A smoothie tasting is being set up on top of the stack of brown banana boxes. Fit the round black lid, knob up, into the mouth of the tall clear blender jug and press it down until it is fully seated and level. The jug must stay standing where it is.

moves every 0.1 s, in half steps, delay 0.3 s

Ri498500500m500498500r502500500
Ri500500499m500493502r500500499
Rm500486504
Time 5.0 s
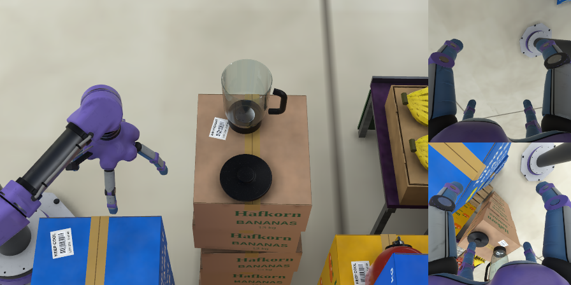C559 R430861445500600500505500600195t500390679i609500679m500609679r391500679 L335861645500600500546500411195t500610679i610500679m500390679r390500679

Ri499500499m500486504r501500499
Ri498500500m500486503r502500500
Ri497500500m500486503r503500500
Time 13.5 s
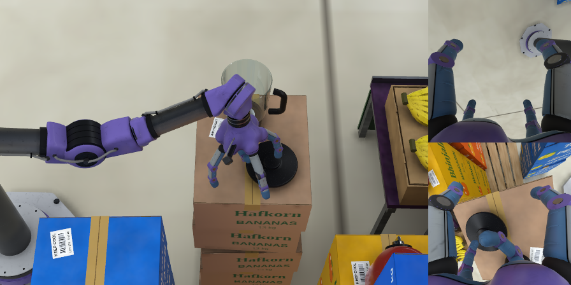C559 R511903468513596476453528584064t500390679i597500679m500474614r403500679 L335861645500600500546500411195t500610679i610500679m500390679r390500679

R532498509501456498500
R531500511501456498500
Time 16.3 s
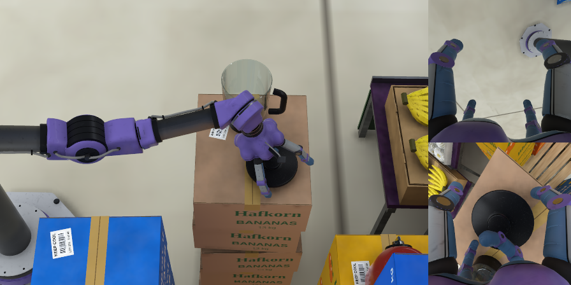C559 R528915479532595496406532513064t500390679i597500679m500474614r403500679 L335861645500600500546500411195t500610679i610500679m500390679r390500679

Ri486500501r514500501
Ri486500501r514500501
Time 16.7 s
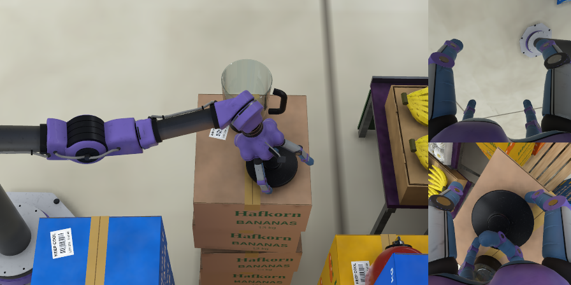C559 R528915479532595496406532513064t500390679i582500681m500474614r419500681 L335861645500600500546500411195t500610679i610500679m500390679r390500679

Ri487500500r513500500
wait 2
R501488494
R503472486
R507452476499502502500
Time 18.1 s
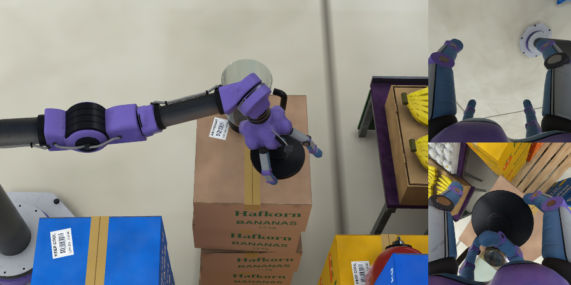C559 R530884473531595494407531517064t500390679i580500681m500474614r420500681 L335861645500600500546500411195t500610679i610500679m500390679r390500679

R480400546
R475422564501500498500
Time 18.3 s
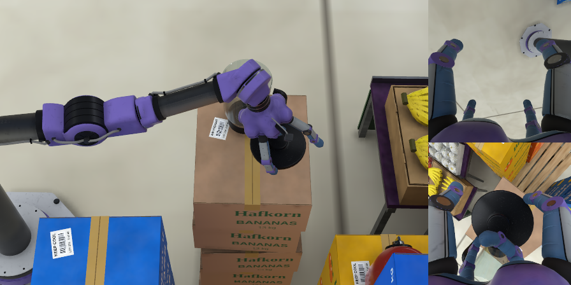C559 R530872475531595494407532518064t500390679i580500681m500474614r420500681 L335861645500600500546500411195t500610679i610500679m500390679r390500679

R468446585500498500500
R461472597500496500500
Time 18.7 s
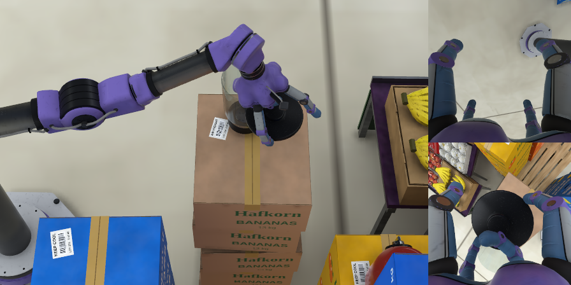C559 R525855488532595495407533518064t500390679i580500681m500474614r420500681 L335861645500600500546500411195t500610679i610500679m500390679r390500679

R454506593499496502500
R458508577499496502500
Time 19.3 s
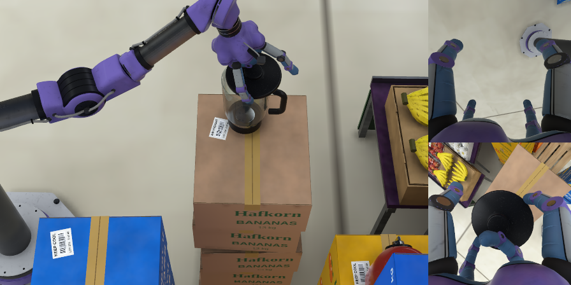C559 R512854515533594495407533514064t500390679i580500681m500474614r420500681 L335861645500600500546500411195t500610679i610500679m500390679r390500679

hold
R500500500
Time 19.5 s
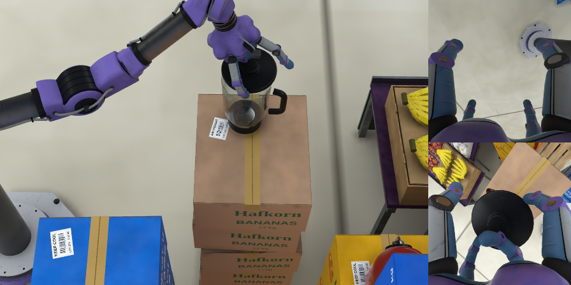C559 R510855518533594495407533514064t500390679i580500681m500474614r420500681 L335861645500600500546500411195t500610679i610500679m500390679r390500679

hold
hold
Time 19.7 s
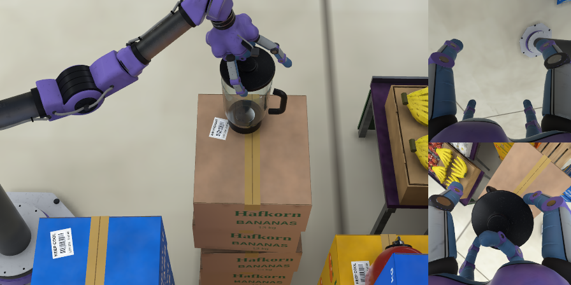C559 R510855519532595495406533514064t500390679i580500681m500474614r420500681 L335861645500600500546500411195t500610679i610500679m500390679r390500679

R500510500
R500522500
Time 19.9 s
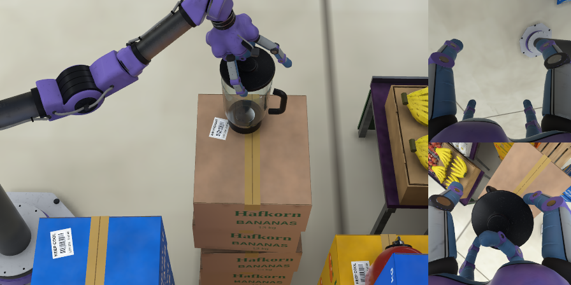C559 R510855519532595495406533514064t500390679i580500681m500474614r420500681 L335861645500600500546500411195t500610679i610500679m500390679r390500679

R500530500
R500530500
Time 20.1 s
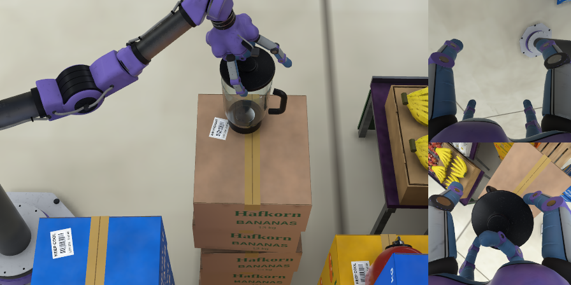C559 R510856519532595495406532514064t500390679i580500681m500474614r420500681 L335861645500600500546500411195t500610679i610500679m500390679r390500679

R498528499
R500526500
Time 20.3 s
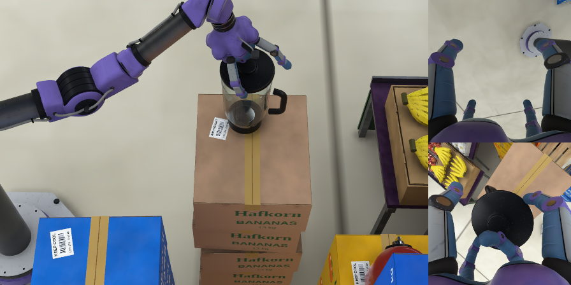C559 R510859519532595495406532513064t500390679i580500681m500474614r420500681 L335861645500600500546500411195t500610679i610500679m500390679r390500679

R500524500
R500520500
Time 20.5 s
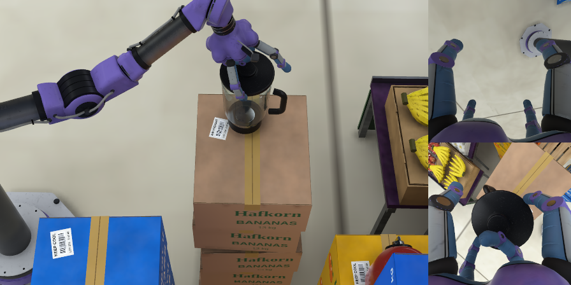C559 R510862519532595495406532513064t500390679i580500681m500474614r420500681 L335861645500600500546500411195t500610679i610500679m500390679r390500679

R500516500
R501514498
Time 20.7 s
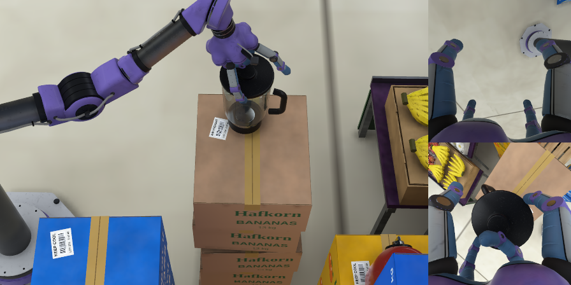C559 R510864519532595495406532513064t500390679i580500681m500474614r420500681 L335861645500600500546500411195t500610679i610500679m500390679r390500679

R500510500
R500508500
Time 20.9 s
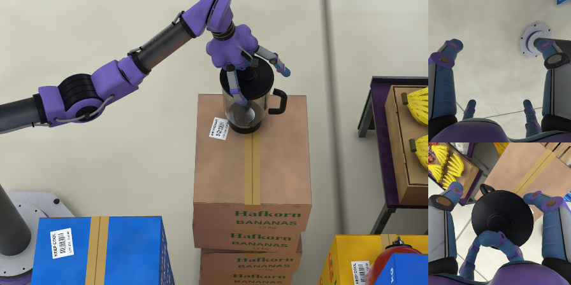C559 R510866519532595495406532513064t500390679i580500681m500474614r420500681 L335861645500600500546500411195t500610679i610500679m500390679r390500679

R500508500
hold
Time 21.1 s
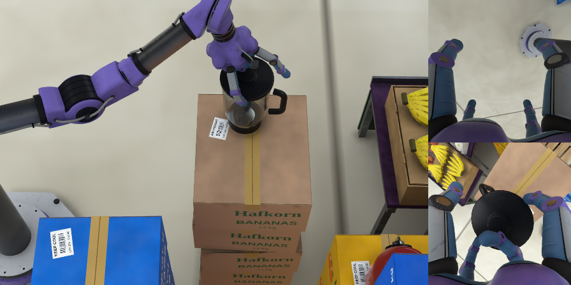C559 R510867519532595495406533514064t500390679i580500681m500474614r420500681 L335861645500600500546500411195t500610679i610500679m500390679r390500679

hold
Ri510500499r490500499
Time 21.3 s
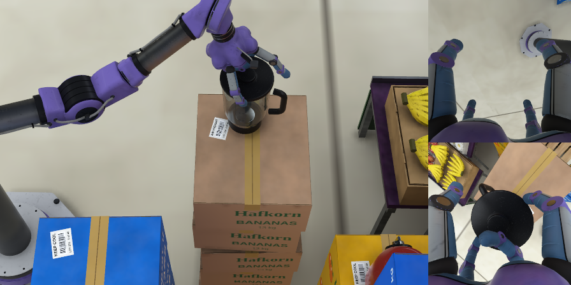C559 R510867519532594495406533514064t500390679i580499681m500474614r420499681 L335861645500600500546500411195t500610679i610500679m500390679r390500679

Ri513500498r487500498
Ri514500498r486500498
R500502500i510500499r490500499
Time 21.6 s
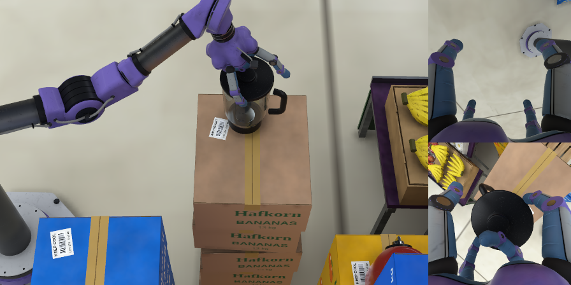C559 R510867519532594495406533514064t500390679i580499681m500474614r419499681 L335861645500600500546500411195t500610679i610500679m500390679r390500679

Ri506500500r494500500
Ri505501500r495501500
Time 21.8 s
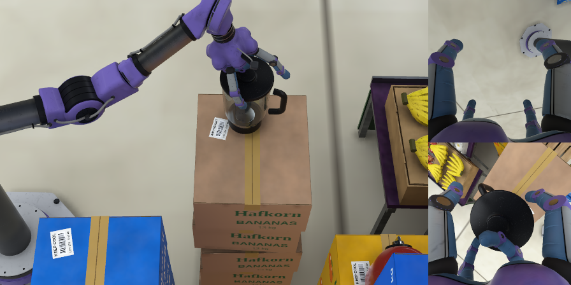C559 R510868519532595495406532514064t500390679i590499680m500474614r410499680 L335861645500600500546500411195t500610679i610500679m500390679r390500679

Ri505501500r496501500
hold
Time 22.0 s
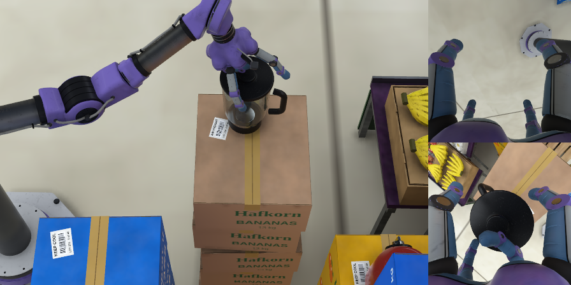C559 R510868519532595495406532514064t500390679i595499680m500474614r405499680 L335861645500600500546500411195t500610679i610500679m500390679r390500679

hold
hold
R500496500
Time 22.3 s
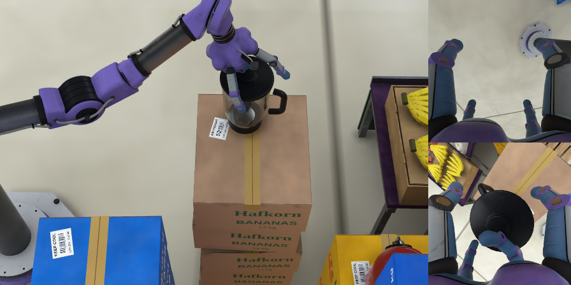C559 R510868519532595495406532514064t500390679i600500679m500474614r401500680 L335861645500600500546500411195t500610679i610500679m500390679r390500679

R500492500
R500486500
R502480501
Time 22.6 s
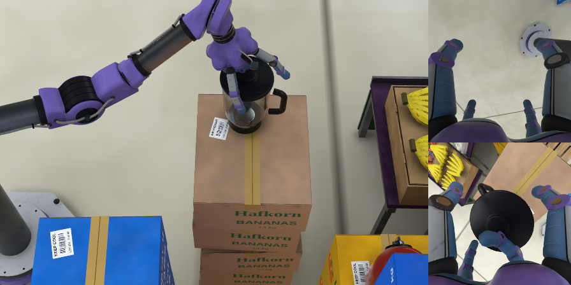C559 R510868519532595495406532514064t500390679i600500679m500474614r401500680 L335861645500600500546500411195t500610679i610500679m500390679r390500679

R502466501r499500499
R500454500
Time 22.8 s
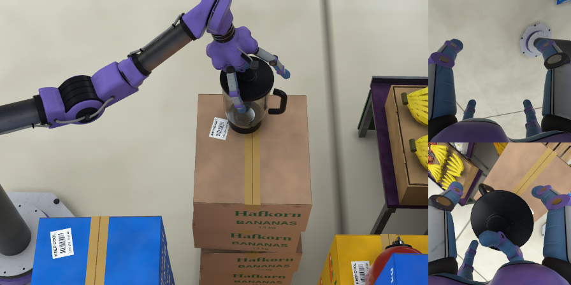C559 R510867519532595495406532513064t500390679i600500679m500474614r401500680 L335861645500600500546500411195t500610679i610500679m500390679r390500679

R500438500
R500430500
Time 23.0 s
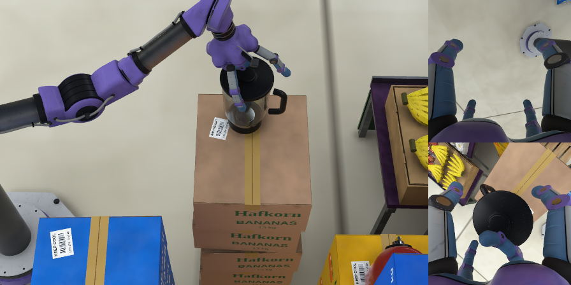C559 R510864519532595495406532514064t500390679i600500679m500474614r401500679 L335861645500600500546500411195t500610679i610500679m500390679r390500679

R497430501
R496438500
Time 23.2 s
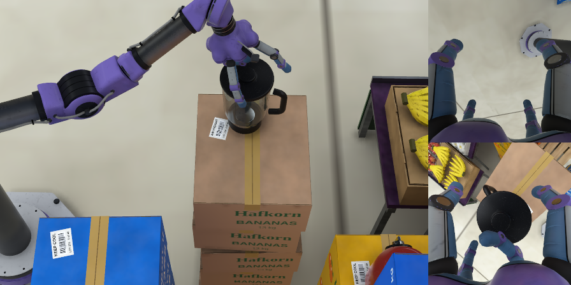C559 R510858519532595495406532514064t500390679i600500679m500474614r400500679 L335861645500600500546500411195t500610679i610500679m500390679r390500679

R496454500
R498470499
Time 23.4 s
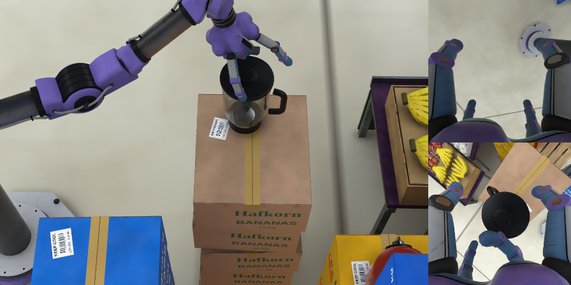C559 R510850519532595495406532514064t500390679i600500679m500474614r400500679 L335861645500600500546500411195t500610679i610500679m500390679r390500679

R500486500
hold
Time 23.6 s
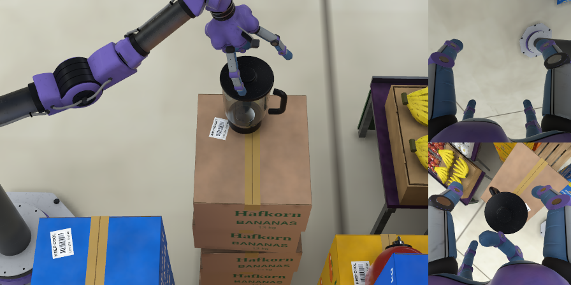C559 R509845519532595495406532513064t500390679i600500679m500474614r400500679 L335861645500600500546500411195t500610679i610500679m500390679r390500679

hold
hold
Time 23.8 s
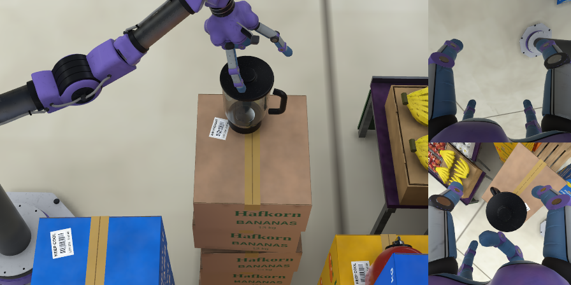C559 R509843519532595495406532514064t500390679i600500679m500474614r400500679 L335861645500600500546500411195t500610679i610500679m500390679r390500679

hold
hold
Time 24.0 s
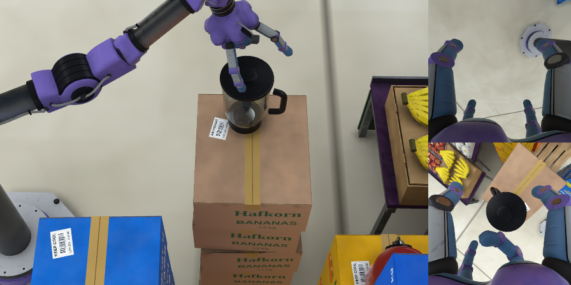C559 R509843519532595495406532513064t500390679i600500679m500474614r400500679 L335861645500600500546500411195t500610679i610500679m500390679r390500679

hold
hold
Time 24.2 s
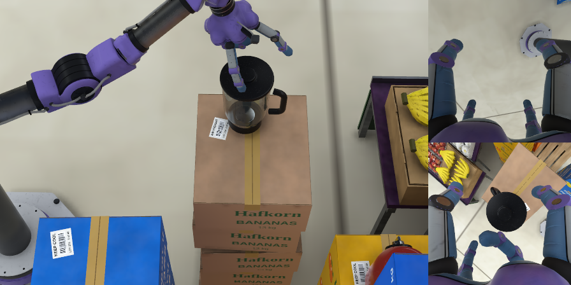C559 R509843519532595495406532514064t500390679i600500679m500474614r400500679 L335861645500600500546500411195t500610679i610500679m500390679r390500679

hold
hold
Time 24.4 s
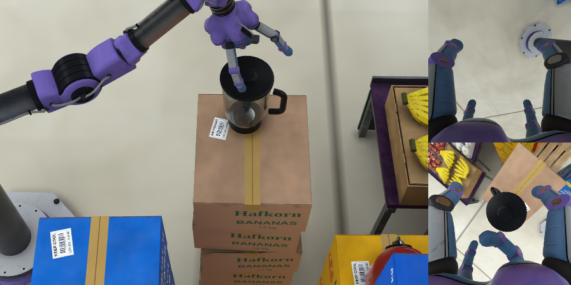C559 R509843519532595495406532514064t500390679i600500679m500474614r400500679 L335861645500600500546500411195t500610679i610500679m500390679r390500679

hold
hold
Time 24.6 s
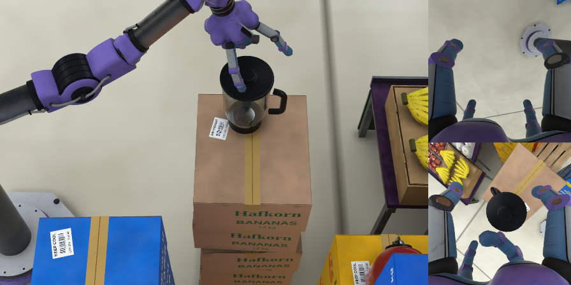C559 R509843519532595495406532514064t500390679i600500679m500474614r400500679 L335861645500600500546500411195t500610679i610500679m500390679r390500679

done
